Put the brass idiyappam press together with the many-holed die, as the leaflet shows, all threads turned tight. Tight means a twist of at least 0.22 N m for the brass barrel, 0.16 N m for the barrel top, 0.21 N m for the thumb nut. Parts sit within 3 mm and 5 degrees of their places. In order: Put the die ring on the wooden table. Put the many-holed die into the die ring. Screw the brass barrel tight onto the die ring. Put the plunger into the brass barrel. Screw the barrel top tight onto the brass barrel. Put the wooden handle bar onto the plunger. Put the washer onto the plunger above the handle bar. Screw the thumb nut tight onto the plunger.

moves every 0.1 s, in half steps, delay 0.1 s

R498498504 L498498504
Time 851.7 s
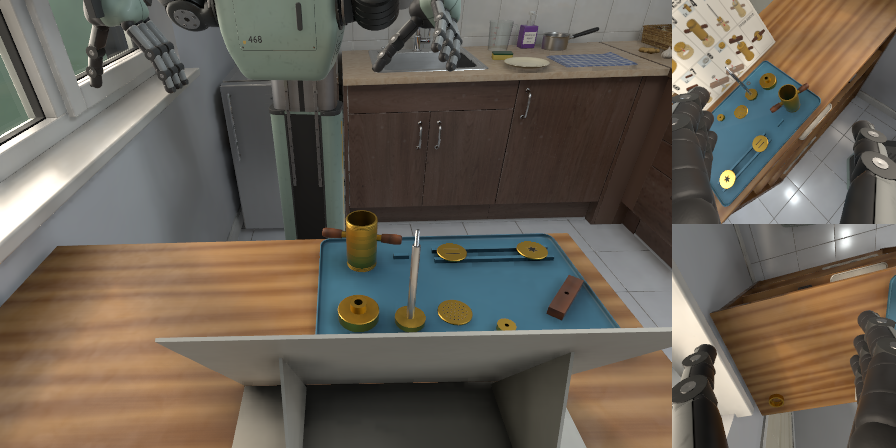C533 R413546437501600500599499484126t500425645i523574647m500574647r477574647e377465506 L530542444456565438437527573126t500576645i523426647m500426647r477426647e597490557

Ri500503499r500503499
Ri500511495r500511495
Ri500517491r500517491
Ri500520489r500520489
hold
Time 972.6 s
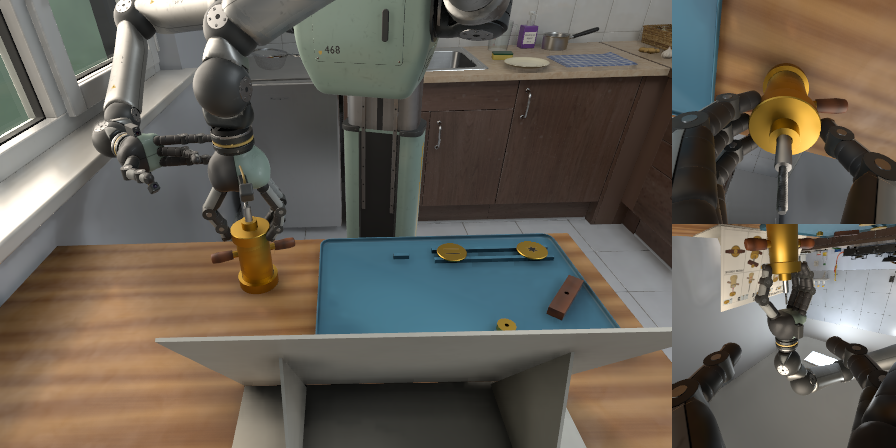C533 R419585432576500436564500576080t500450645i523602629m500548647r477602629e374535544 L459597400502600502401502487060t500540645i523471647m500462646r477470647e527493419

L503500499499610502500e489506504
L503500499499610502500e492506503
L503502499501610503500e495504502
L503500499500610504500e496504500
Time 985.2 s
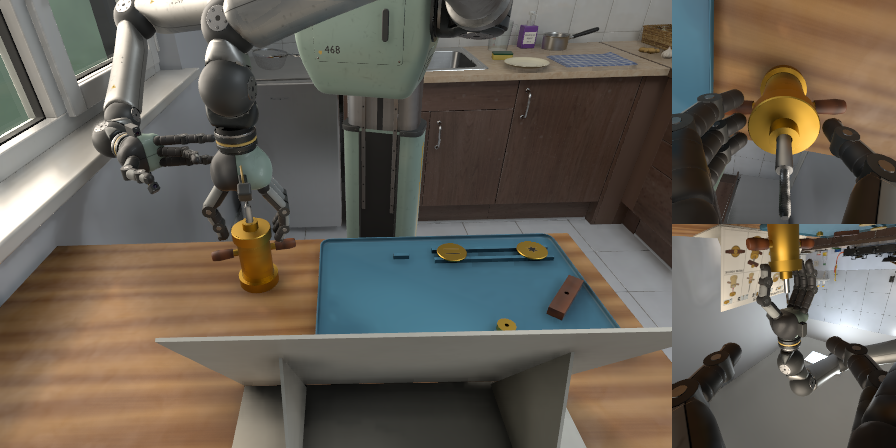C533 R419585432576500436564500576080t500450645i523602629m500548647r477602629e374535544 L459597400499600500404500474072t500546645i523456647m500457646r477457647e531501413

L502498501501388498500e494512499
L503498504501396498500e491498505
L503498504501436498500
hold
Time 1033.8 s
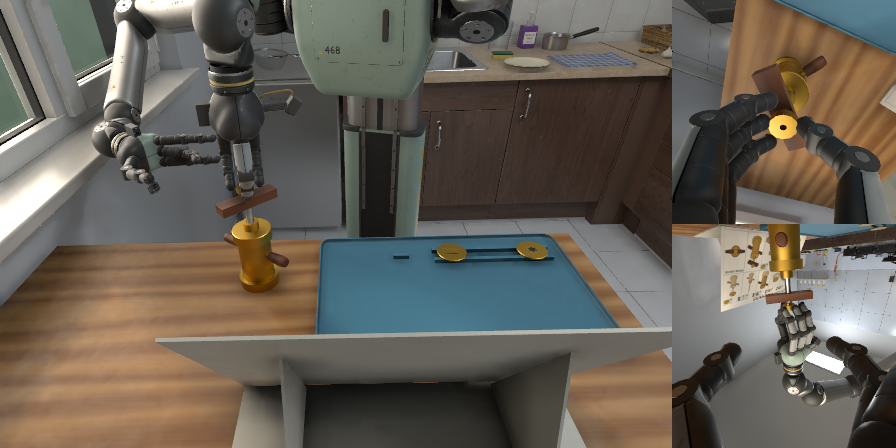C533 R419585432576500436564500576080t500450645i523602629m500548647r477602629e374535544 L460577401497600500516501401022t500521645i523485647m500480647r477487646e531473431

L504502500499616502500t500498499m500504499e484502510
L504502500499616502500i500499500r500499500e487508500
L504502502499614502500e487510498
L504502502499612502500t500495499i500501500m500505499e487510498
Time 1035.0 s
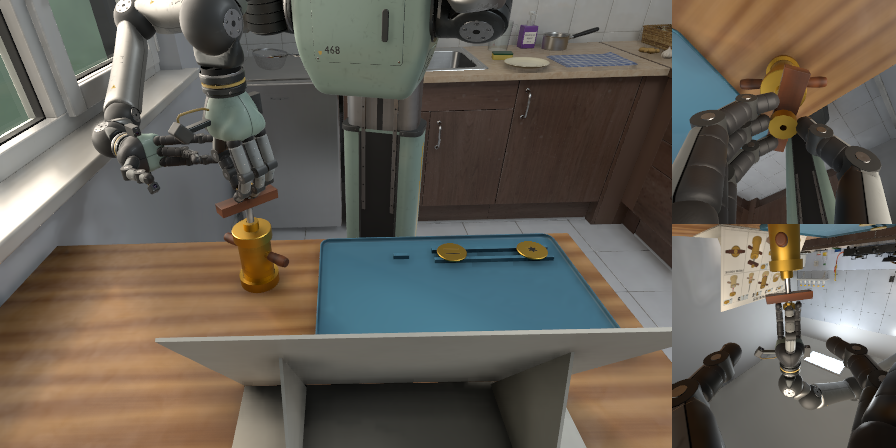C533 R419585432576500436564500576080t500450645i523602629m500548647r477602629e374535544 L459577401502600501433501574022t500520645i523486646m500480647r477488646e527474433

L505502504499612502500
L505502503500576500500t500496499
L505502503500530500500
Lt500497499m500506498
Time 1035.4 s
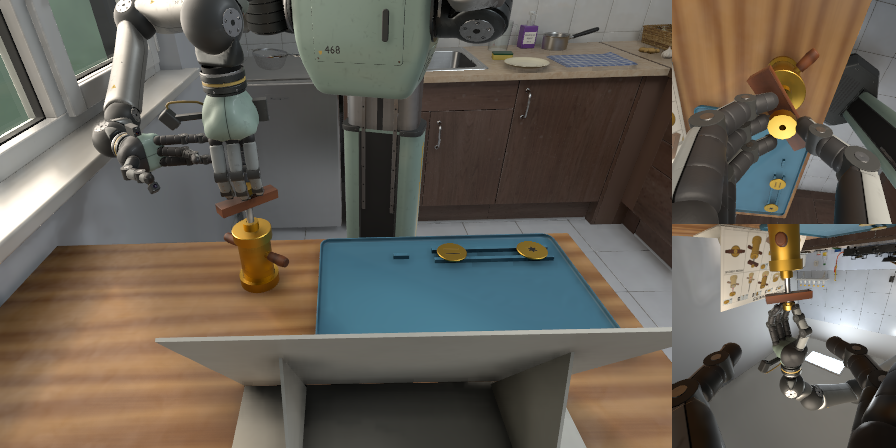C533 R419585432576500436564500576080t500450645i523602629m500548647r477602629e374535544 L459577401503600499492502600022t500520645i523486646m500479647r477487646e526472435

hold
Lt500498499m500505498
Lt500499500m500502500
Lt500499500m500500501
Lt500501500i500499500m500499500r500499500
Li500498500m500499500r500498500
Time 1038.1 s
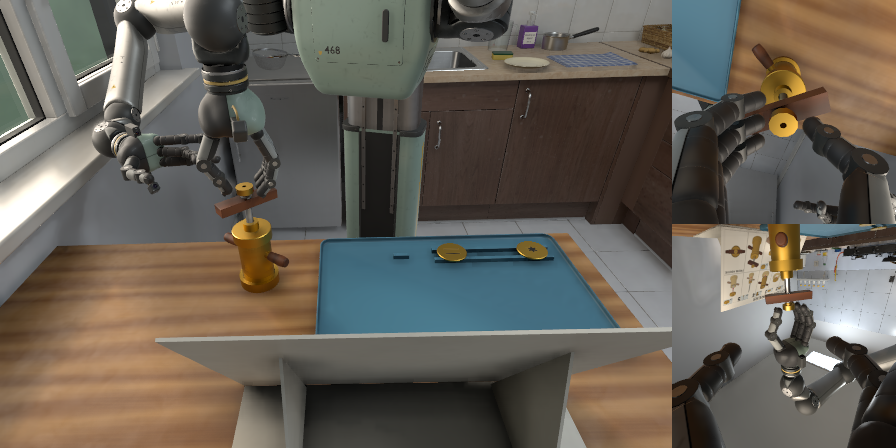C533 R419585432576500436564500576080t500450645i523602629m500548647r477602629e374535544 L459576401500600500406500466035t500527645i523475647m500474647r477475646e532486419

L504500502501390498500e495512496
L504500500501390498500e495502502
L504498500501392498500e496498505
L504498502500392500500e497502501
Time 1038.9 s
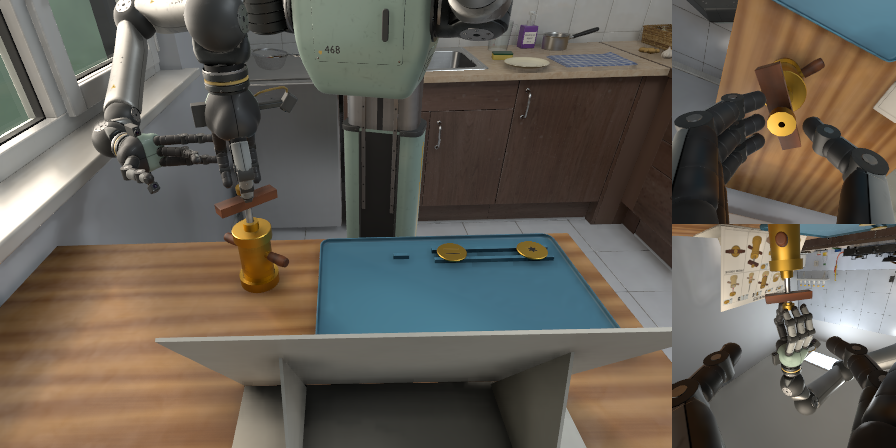C533 R419585432576500436564500576080t500450645i523602629m500548647r477602629e374535544 L460576401500600500542500409035t500527645i523475647m500474647r477475646e533488418

L505498503501392498500e497504501
L504498502501392498500e496500503
L503498504500392500500e496502500
L503498504500392500500e497502501
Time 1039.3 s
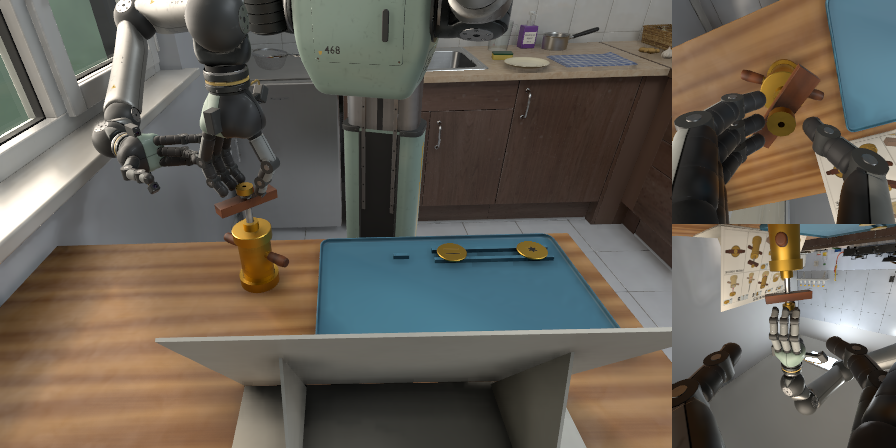C533 R419585432576500436564500576080t500450645i523602629m500548647r477602629e374535544 L460576401500600500595500469035t500527645i523475647m500474647r477475646e533488418

L504500502503392499500e496500503
L504498502503390499500e496504500
L503498504501396498500e497502501
L503500504500428500500
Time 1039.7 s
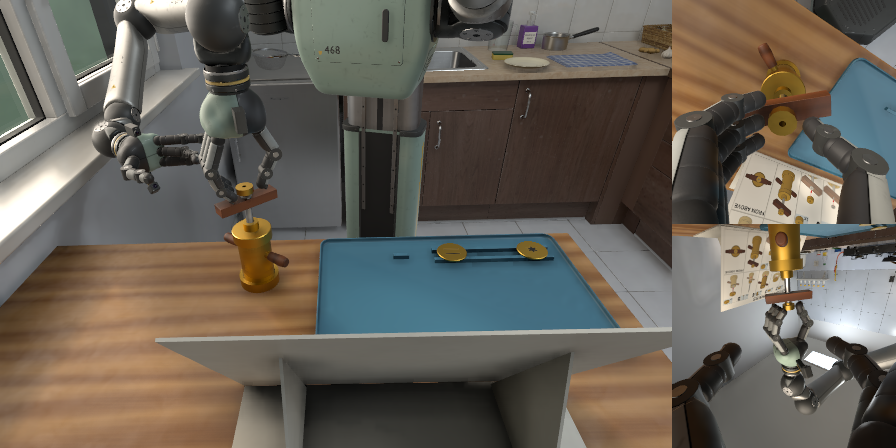C533 R419585432576500436564500576080t500450645i523602629m500548647r477602629e374535544 L460576401500600500588500548035t500527645i523475647m500474647r477475646e533488418

hold
L504498502500496500500e493498505
hold
L504498502500500500500
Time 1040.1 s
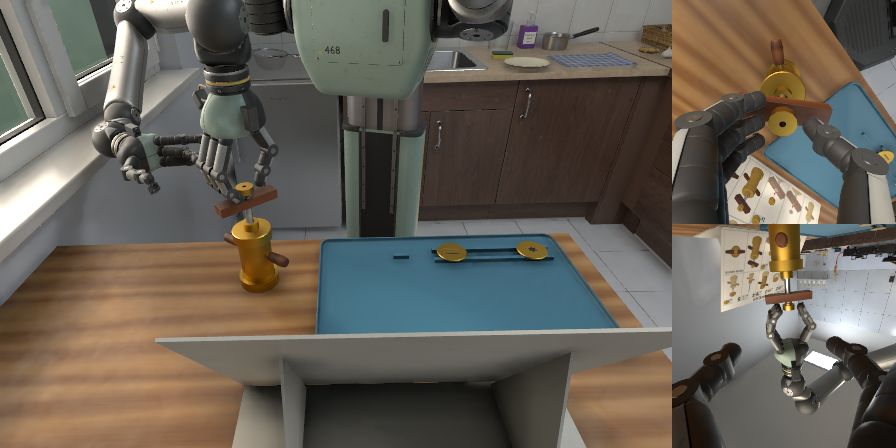C533 R419585432576500436564500576080t500450645i523602629m500548647r477602629e374535544 L460577401500600500575500566035t500527645i523475647m500474647r477475646e533488418

Lt500499500i500501500m500501500r500501500
Lt500495500i500505500m500504500r500504500
L501498503m500505500
Lt500495500i500505500m500505500r500504500
Lt500495500i500505500m500505500r500504500
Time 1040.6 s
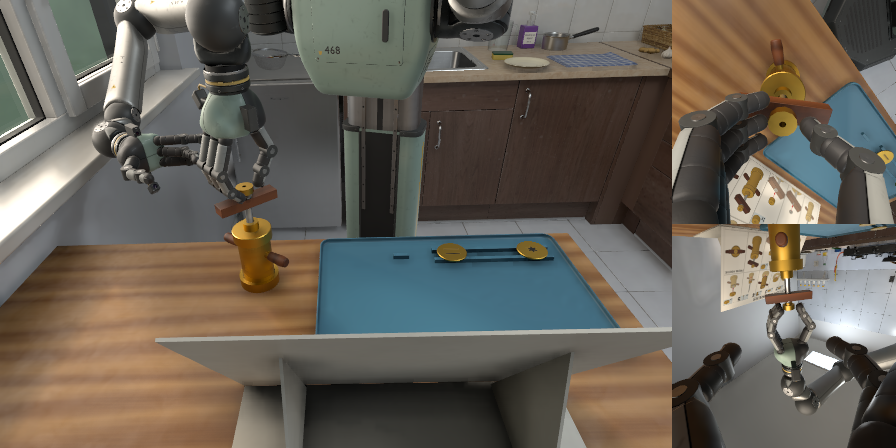C533 R419585432576500436564500576080t500450645i523602629m500548647r477602629e374535544 L460576402500600500575500566028t500524645i523479647m500478647r477478646e533488418

Lt500496500m500501500r500504500
Lt500497499i500501500m500502500r500501500
Lt500488496i500505498m500507498r500504499
Lt500480491i500509496m500512496r500508497
L504500502t500480491m500513496r500509497
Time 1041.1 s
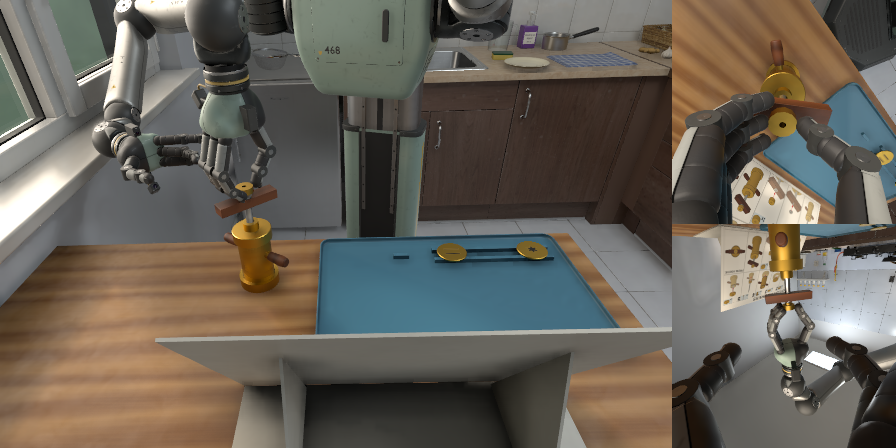C533 R419585432576500436564500576080t500450645i523602629m500548647r477602629e374535544 L460576402500600500575500566024t500520645i523483646m500478647r477481646e533488418

L504500502500502500500t500483493i500507498m500515495r500508498
L503500499500538500500t500487495i500503500r500503499
L503500499499582502500t500489496i500500501m500516496
L502500501499602502500t500491497i500498501m500513497r500498501e492476521
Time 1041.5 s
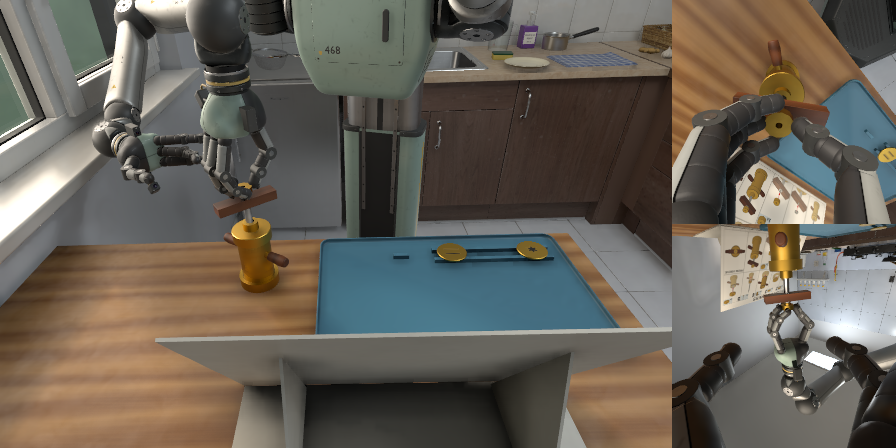C533 R419585432576500436564500576080t500450645i523602629m500548647r477602629e374535544 L460577402500600500582500557021t500516643i523491643m500477647r477490644e533487418

L502500501499606502500t500493497i500497501m500512497r500497501
L502500501499608502500t500494498i500497501m500510497r500496501
L502500501499610502500t500495498i500497501r500497501e486476524
L501500503499608502500m500512497
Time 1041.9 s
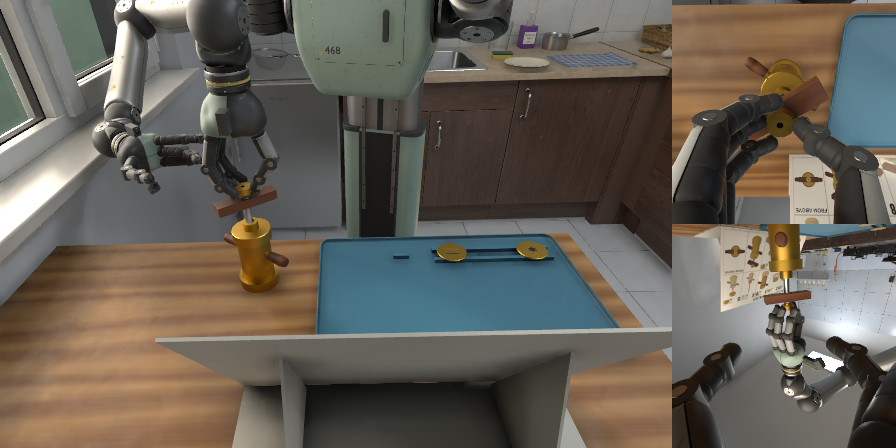C533 R419585432577500436564500577080t500450645i523602629m500548647r477602629e374535544 L460577401499600500598501481022t500517644i523489644m500477647r477488644e532482422

L501500503499610502500t500493498
L501500503499608502500t500492497i500501500e488492516
L501500503499608502500t500490497r500501500e490500506
L501500503499608502500i500501500e493504501
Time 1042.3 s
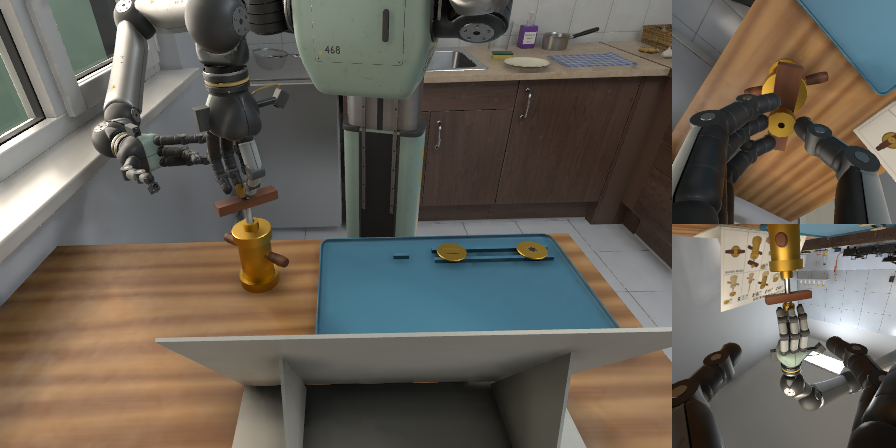C533 R419585432576500436564500576080t500450645i523602629m500548647r477602629e374535544 L459577401500600500552500414022t500518644i523488645m500478647r477486645e531477427

L501500503499608502500t500491497e495506497
L502500505499608502500e494506499
L502500505499608502500t500493498i500499500r500499500e494506499
L502500505499608502500t500494498m500510497e495504502
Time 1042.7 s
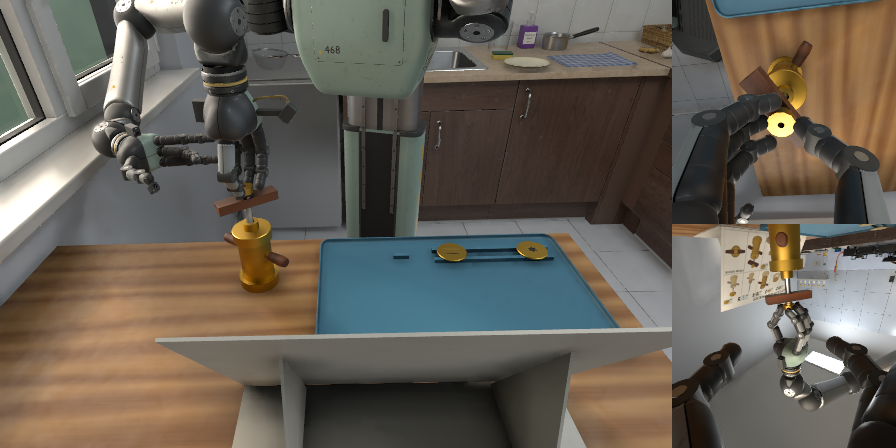C533 R419585432576500436564500576080t500450645i523602629m500548647r477602629e374535544 L459577401500600500472500404022t500518644i523489645m500478647r477487645e530477427

L503500504499608502500i500498500r500498500e495502502
L505500504499608502500e495502502
L505500504499608502500i500499500e496506498
L505500504499610502500t500492497i500501500r500501500e496504498
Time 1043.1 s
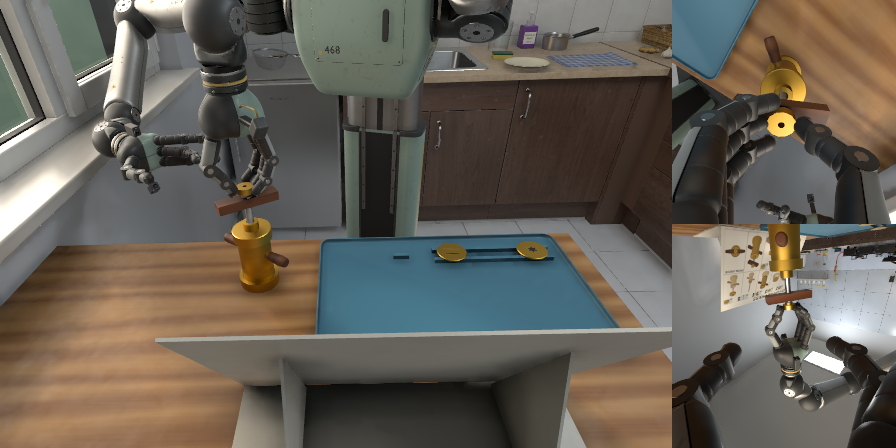C533 R419585432576500436564500576080t500450645i523602629m500548647r477602629e374535544 L459577401500600500411500455022t500519644i523487645m500478647r477485645e530477428

L505500504499610502500t500490497i500502500m500511497e496504498
L505500504499610502500r500502500e496502500
L505500504499608502500e497502501
L505500503499608502500t500491497e497502501
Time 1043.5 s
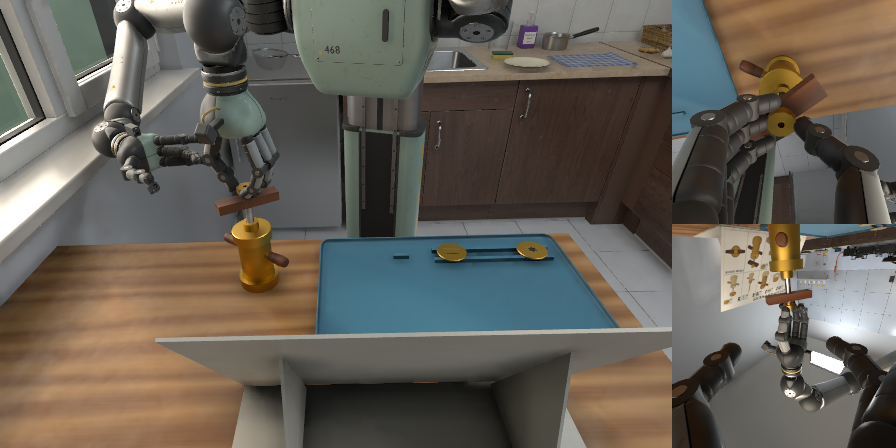C533 R419585432576500436564500576080t500450645i523602629m500548647r477602629e374535544 L459577402500600500407500536022t500518644i523488645m500478647r477486645e530477428

L505500503501610503500t500493498i500499500m500510497r500499500e497502501
L504500502501610503500t500495498m500509497e496498505
L504500502498606504500t500496499i500498501m500509498r500498501
L504500502499572502500
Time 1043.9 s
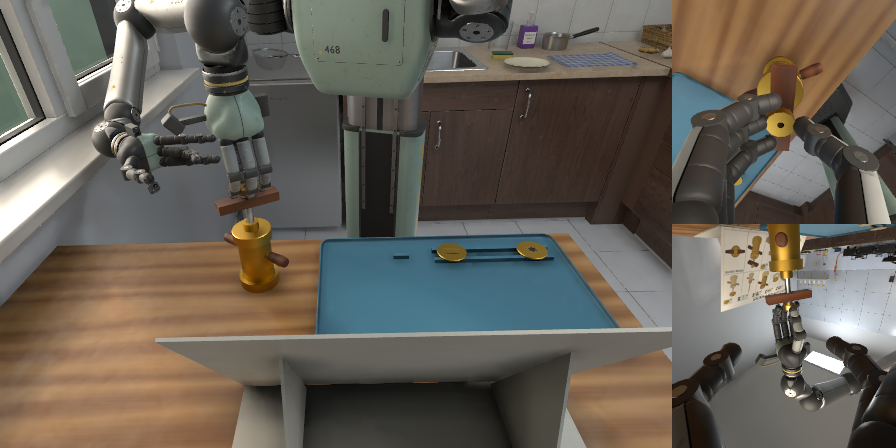C533 R419585432576500436564500576080t500450645i523602629m500548647r477602629e374535544 L459577402500600500463500593022t500518645i523488645m500478647r477486645e530476428

L505500503500528500500t500495498m500511497
Lm500510498
hold
Lt500496499m500507498
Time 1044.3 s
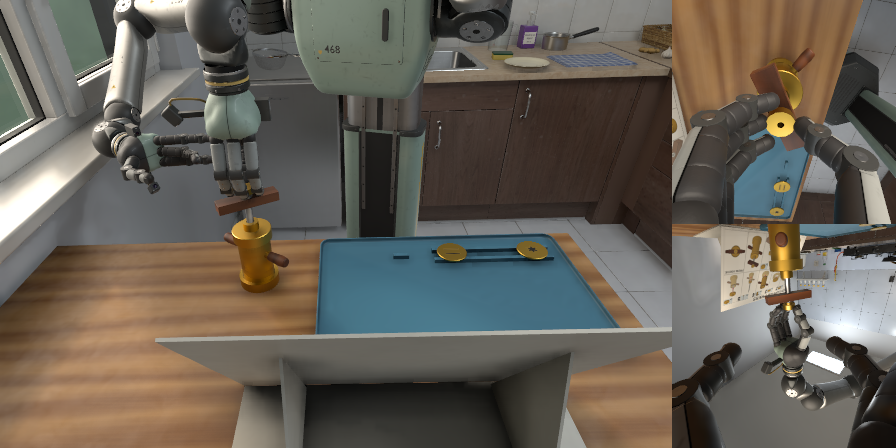C533 R419585432576500436564500576080t500450645i523602629m500548647r477602629e374535544 L460577402500600500495500600023t500518645i523487646m500478647r477485646e529474431

Lt500498500m500503500
Lt500501500m500499500
Li500499500r500499500
Lt500501500i500498500m500499500r500498500
L503498499t500501500
Lt500503500i500497500m500498500r500497500
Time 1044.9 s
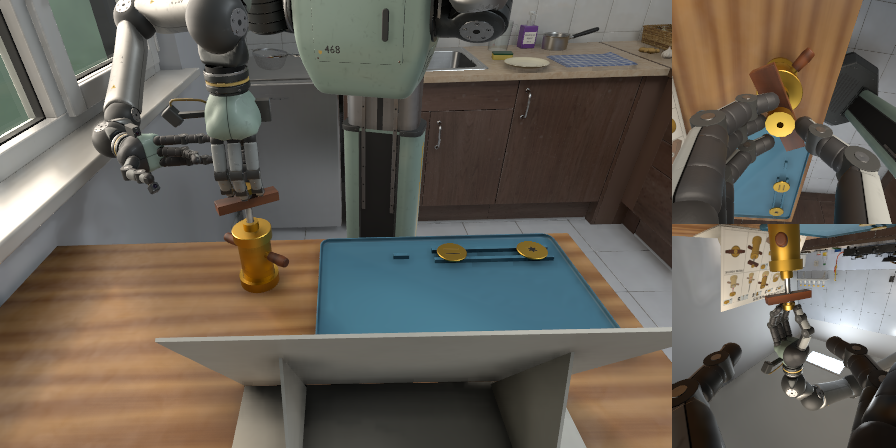C533 R419585432576500436564500576080t500450645i523602629m500548647r477602629e374535544 L460577402500600500495500600026t500519645i523486646m500476647r477484646e529474430

Lt500506500i500492500m500494499r500493500
Lt500507500i500491500m500495499r500492500
Li500492501m500497500r500494501
Li500495501m500501500r500496501
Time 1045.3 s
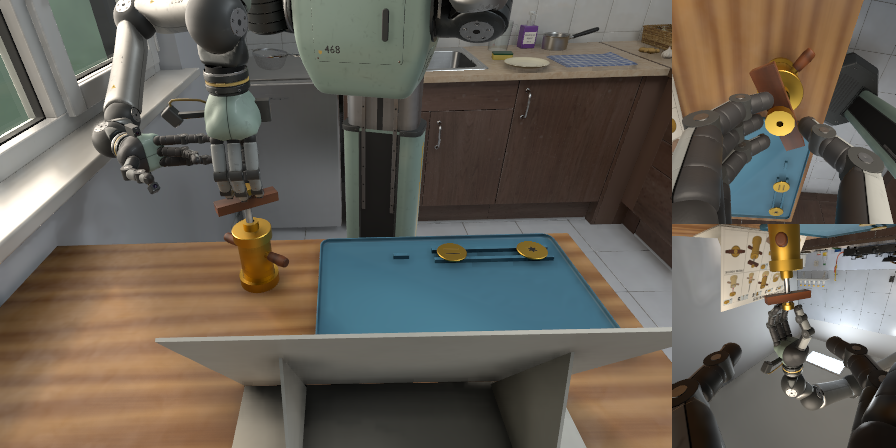C533 R419585432576500436564500576080t500450645i523602629m500548647r477602629e374535544 L460577402500600500494500600034t500524645i523480646m500472647r477479646e529474430

Lm500502500
Lm500503500
L502496501i500499500m500503500
L502494501500498500500m500502500
L502494501500462500500
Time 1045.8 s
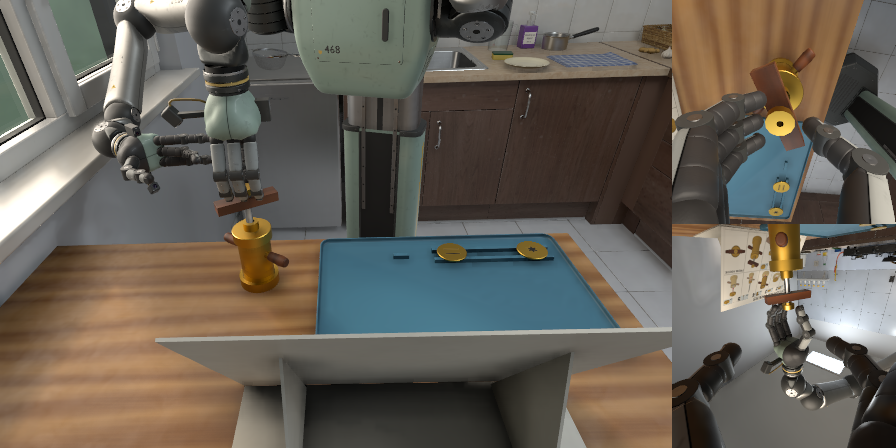C533 R419585432576500436564500576080t500450645i523602629m500548647r477602629e374535544 L459577402500600500494500600036t500527645i523475647m500473647r477475647e529474430

L502496501500418500500
L502500501500394500500
L503500499501390498500
L501498498501392498500
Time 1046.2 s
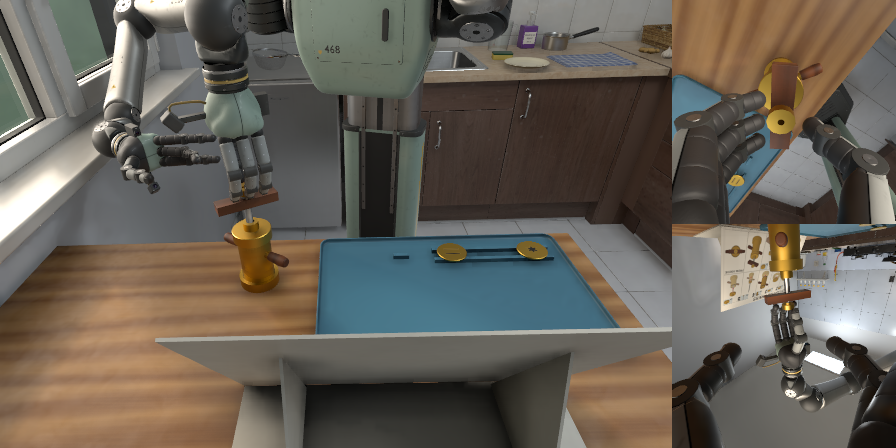C533 R419585432576500436564500576080t500450645i523602629m500548647r477602629e374535544 L459576402500600500445500584035t500527645i523475647m500474647r477475647e531477427

L502498501501390498500
L502500501501390498500
L502500501501390498500
L503498499501390498500
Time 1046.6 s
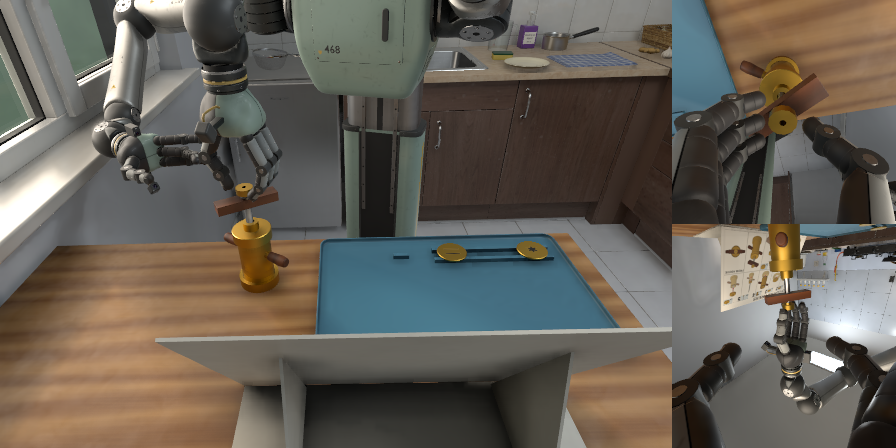C533 R419585432576500436564500576080t500450645i523602629m500548647r477602629e374535544 L459576401500600500401500516035t500527645i523475647m500474647r477475647e532483421

L504498500501390498500
L504500502501390498500e495514496
L504500502501390498500e494500504
L504498502501390498500e492502503
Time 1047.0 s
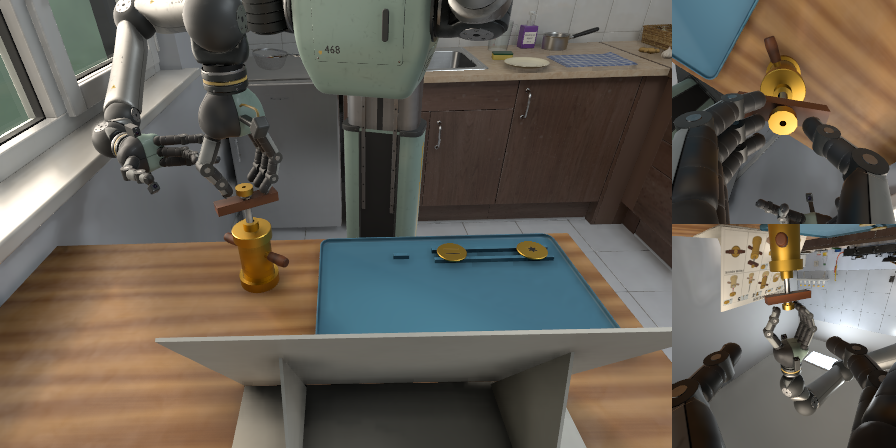C533 R419585432576500436564500576080t500450645i523602629m500548647r477602629e374535544 L459576401500600501422500437035t500527645i523475647m500474647r477475647e532488418

L502498501501392498500e495504502
L504500500501390498500e494500504
L504498500501388498500e498504499
L504498502500388500500e496504498
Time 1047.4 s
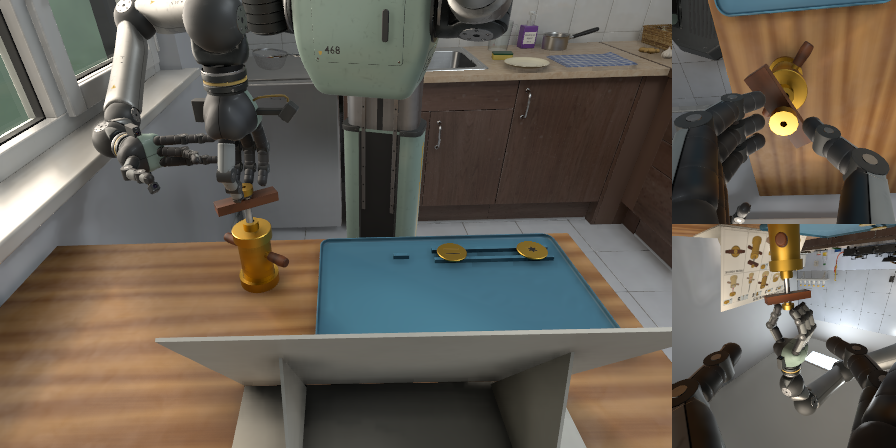C533 R419585432576500436564500576080t500450645i523602629m500548647r477602629e374535544 L459576401500600500495500400035t500527645i523475647m500474647r477475647e532488418

L505498503501390498500e497502501
L505498503501390498500e495502502
L503498504501390498500e496504500
L503500504501388498500e494500504
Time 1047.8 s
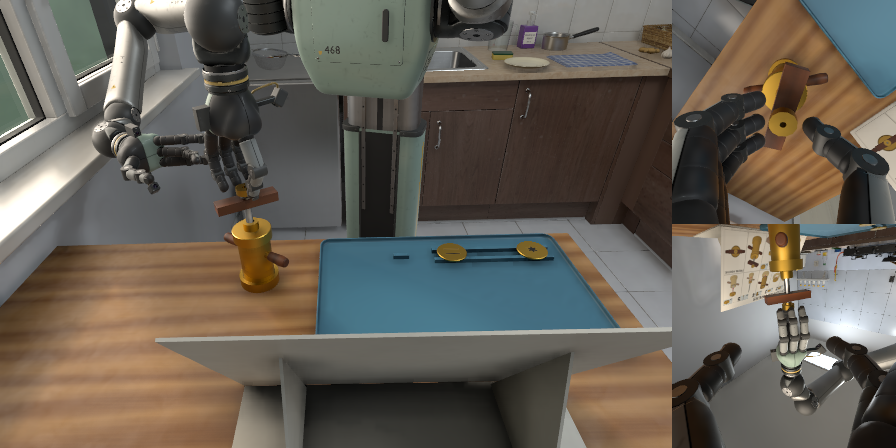C533 R419585432576500436564500576080t500450645i523602629m500548647r477602629e374535544 L460576401500600500571500430035t500527645i523475647m500474647r477475647e533488418

L504500502501390498500e496500503
L504498502500392500500e498504499
L504498502500388500500e497502501
L505500504503388499500e496504500
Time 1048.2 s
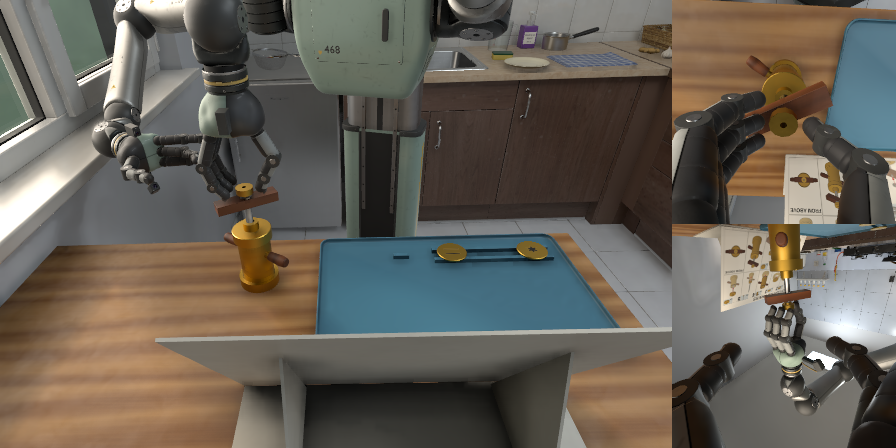C533 R419585432576500436564500576080t500450645i523602629m500548647r477602629e374535544 L460576401500600500600500506035t500527645i523475647m500474647r477475647e533488418

L503498504503394499500e496504500
L502498501500428500500
L504498502500472500500
hold
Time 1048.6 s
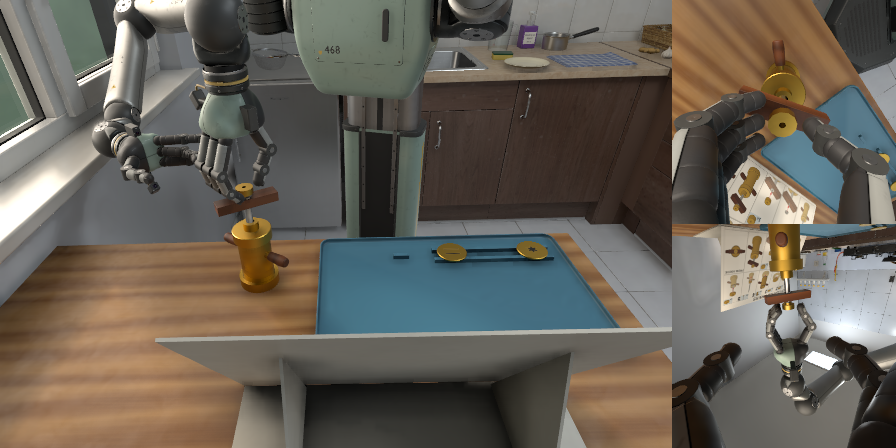C533 R419585432576500436564500576080t500450645i523602629m500548647r477602629e374535544 L460576402500600500570500571035t500527645i523475647m500474647r477475647e533488418

hold
Lt500499500i500501500m500501500r500501500
L502500501t500496500i500505500m500505500r500505500
Lt500495500
Li500505500m500505500r500505500
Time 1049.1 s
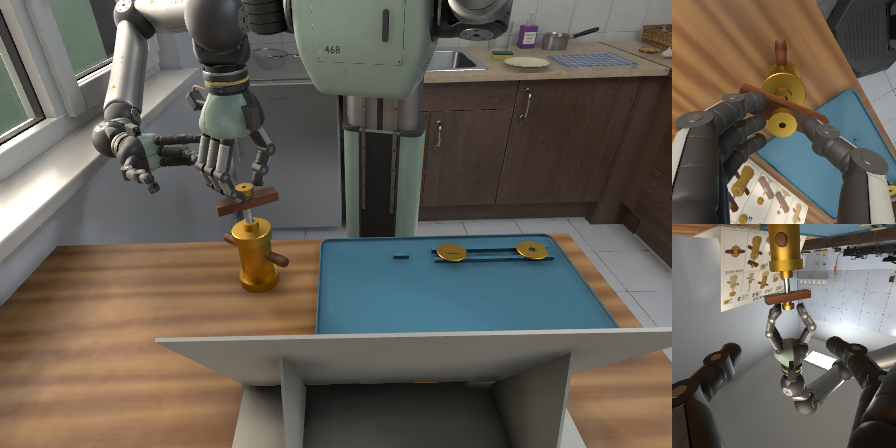C533 R419585432576500436564500576080t500450645i523602629m500548647r477602629e374535544 L460577402500600500568500573031t500525645i523477647m500476647r477477647e533489417

Lt500495500i500505500m500505500r500505500
Lt500499500i500501500m500501500r500501500
Lt500491497i500504498m500505498r500504498
Lt500482493i500508497m500510496r500508497
Lt500477490i500511496m500514495r500511496
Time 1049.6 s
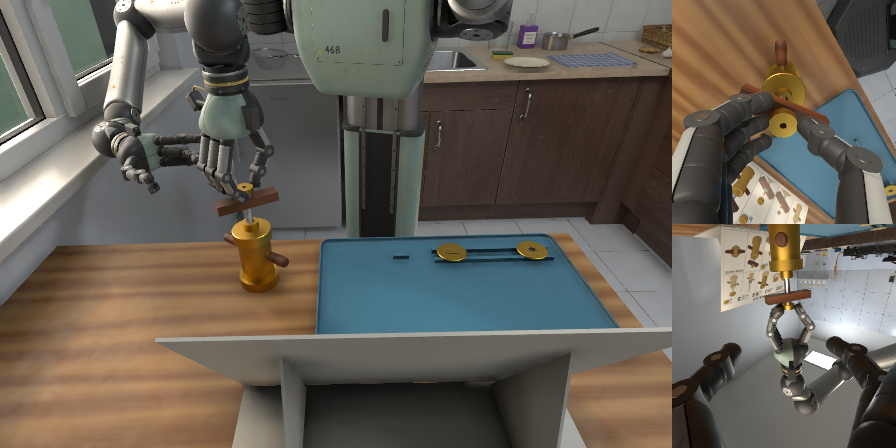C533 R419585432576500436564500576080t500450645i523602629m500548647r477602629e374535544 L460577402500600500568500573024t500520644i523482646m500479647r477483646e533489417

Lt500480491
L502500501500504500500t500482492i500506498m500518494r500507498
L502500501499538502500t500487495i500502500m500519495r500503500
L504498500499582502500t500490496i500500501m500515496r500500501e495480515
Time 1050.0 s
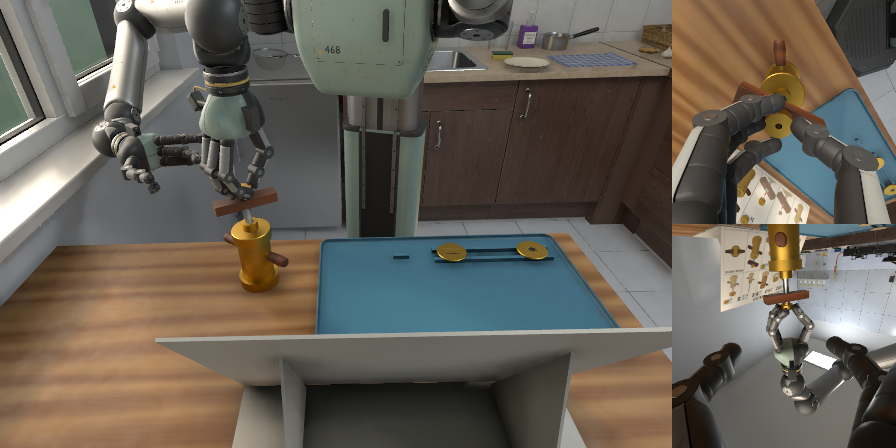C533 R419585432576500436564500576080t500450645i523602629m500548647r477602629e374535544 L460577402500600500572500569021t500515643i523492643m500476647r477493643e533489417

L504500500499604502500t500492498i500498502m500514497r500497502
L502500501499610502500t500494498i500497501m500513497r500496501
L502500501499610502500t500496499i500496502m500511498r500496502e488474525
L502500501499610502500t500497499i500496501m500509498r500496501
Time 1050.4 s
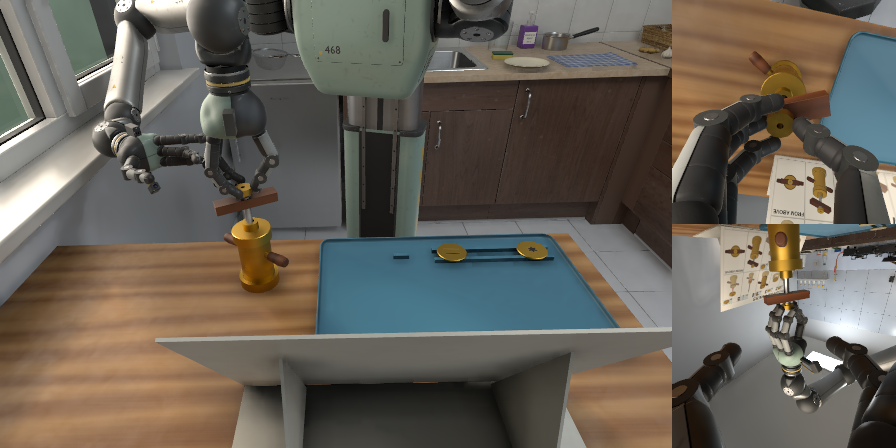C533 R419585432576500436564500576080t500450645i523602629m500548647r477602629e374535544 L460577401499600500600501499022t500517644i523490644m500477647r477490644e533484420

L502500501499612502500t500498499i500496501r500496501
L502500501499610502500t500498499i500497501m500508498
L502500501499612502500m500509497
L504500502499608502500t500494498m500509497e489492513
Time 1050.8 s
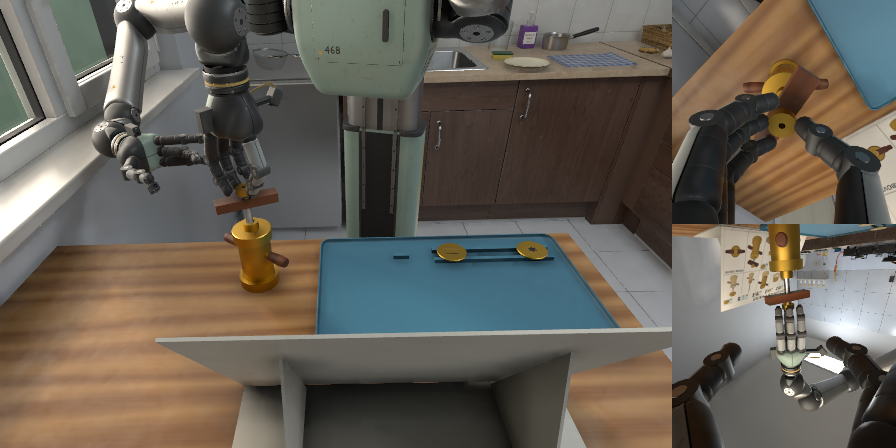C533 R419585432576500436564500576080t500450645i523602629m500548647r477602629e374535544 L460577401500600500566500425023t500519644i523486645m500479647r477486645e531478426

L502500501499610502500t500491497i500502499m500510497r500502499e493502501
L502500501499610502500t500490497i500503499m500511497r500503499e495508497
L501500503498610504500t500489497e496506500
L501500503498610504500t500490497e496504500
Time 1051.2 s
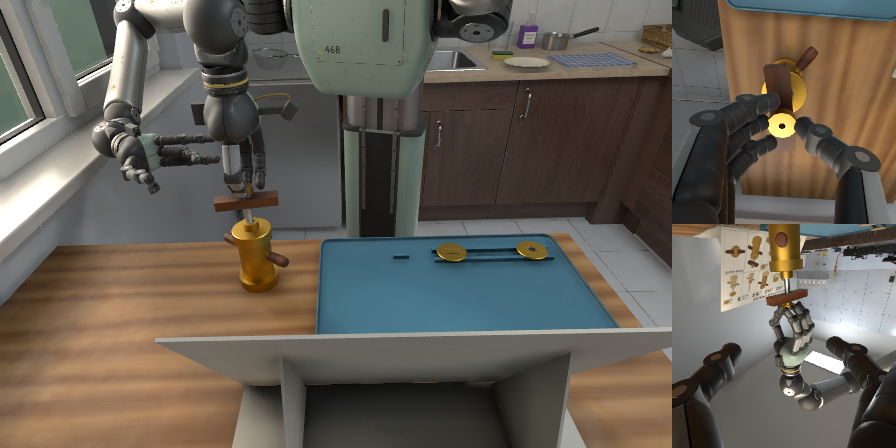C533 R419585432576500436564500576080t500450645i523602629m500548647r477602629e374535544 L459577401500600500487500401022t500519644i523487645m500479647r477488645e530477427

L501500503499610502500t500492497e494504499
L500500504499612502500t500494498i500499500m500509497r500499500e492506498
L502500505499612502500t500495499m500509498r500498501e494506499
L503500504499610502500t500496499i500498501m500508498e496506500
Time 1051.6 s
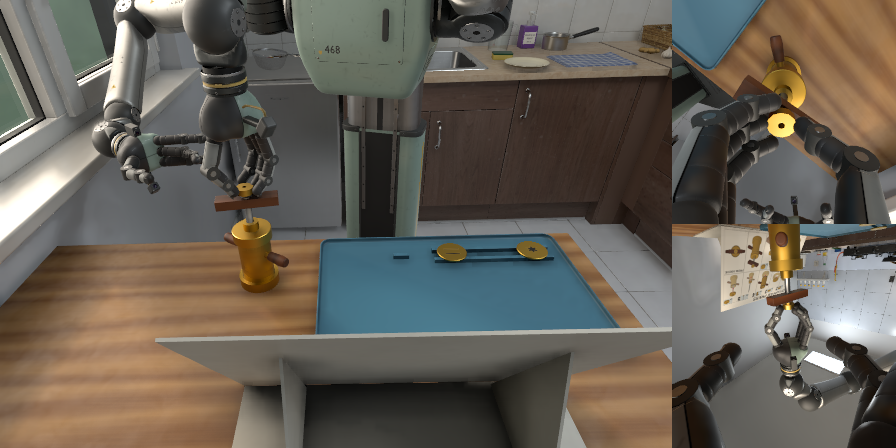C533 R419585432576500436564500576080t500450645i523602629m500548647r477602629e374535544 L459577401500600500418500443022t500518644i523488645m500478647r477488644e530477427

L503500504499610502500m500510498e496500505
L503500504499610502500m500509498e495498506
L505500504499612502500t500496499i500499500m500508498e496502500
L505500504498612504500t500497499i500499500r500499500e499504497
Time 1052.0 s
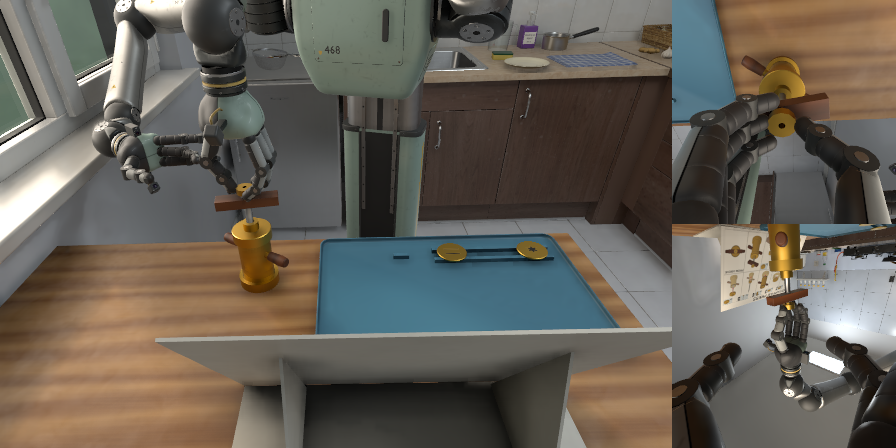C533 R419585432576500436564500576080t500450645i523602629m500548647r477602629e374535544 L459577401500600500403500523022t500519645i523487646m500479647r477487645e529477428

L503500504498612504500m500507498e499504497
L505500504499610502500i500499500e496506498
L505500503499608502500m500508497
L505500503501606503500t500496499m500509497
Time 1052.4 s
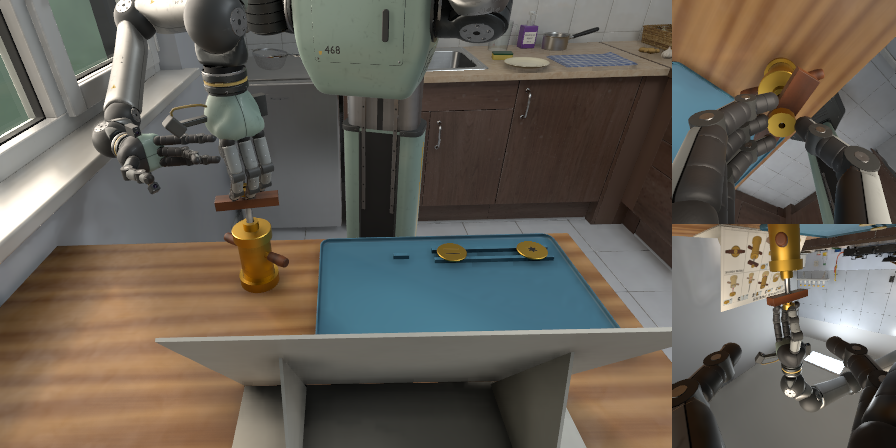C533 R419585432576500436564500576080t500450645i523602629m500548647r477602629e374535544 L459577402500600500452500588023t500519645i523486646m500479647r477486645e530477428

L505500504499572502500t500494498i500501500
L504500502500530500500t500493498m500510498r500501500
hold
Li500501500
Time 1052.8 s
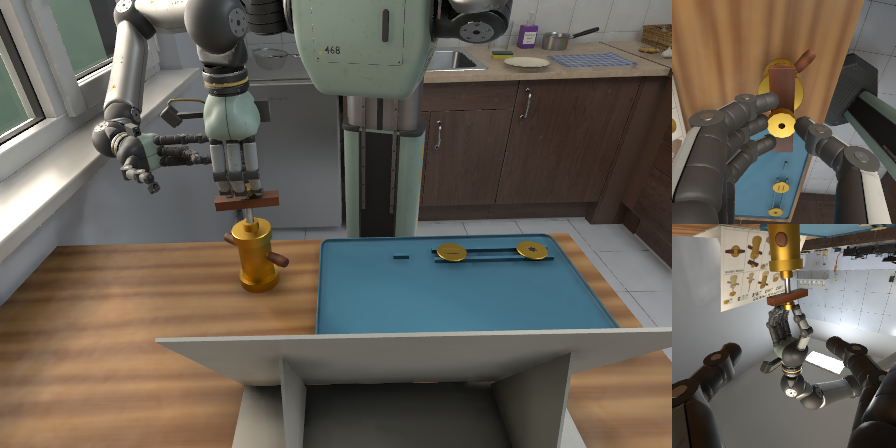C533 R419585432576500436564500576080t500450645i523602629m500548647r477602629e374535544 L459577402500600500494500600022t500519645i523486646m500479647r477486645e529474431

Lm500509498r500501500
Lt500498499m500504499
Lt500501500i500499500m500500499r500499500
Lm500499500
Lt500501500i500498500m500499500r500498500
Lt500501500i500498500m500499500r500498500
Lt500503500i500497500m500498500r500496500
Lt500507500i500492501m500494500r500491501
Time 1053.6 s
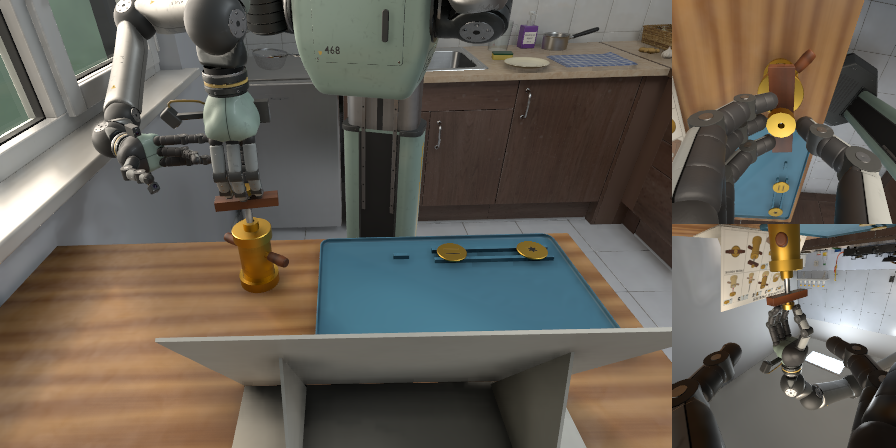C533 R419585432576500436564500576080t500450645i523602629m500548647r477602629e374535544 L459577401500600500494500600026t500520645i523485646m500476647r477485645e529475431

Li500491501m500495500r500491501
Li500492501m500498500r500492501
hold
Lm500503499
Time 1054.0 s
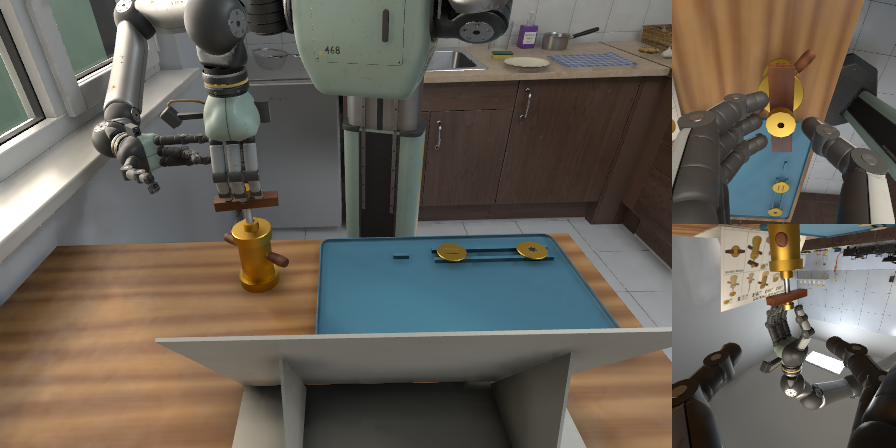C533 R419585432576500436564500576080t500450645i523602629m500548647r477602629e374535544 L459577402500600500494500600037t500526645i523477647m500472647r477477646e529475431

hold
L504496502i500499500
L504494502499496502500m500501500
L502494501500462500500
L502496501501418498500
